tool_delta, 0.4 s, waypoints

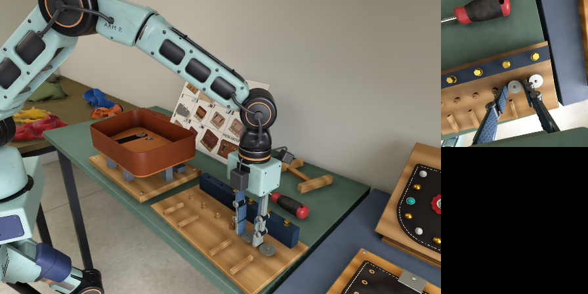R 72 439 520, 0 100 0, 67 0 -74, 40. Base. Camera 477, 1 41 91, 100 -2 0

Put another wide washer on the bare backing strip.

R500500500500500500489 B500500500
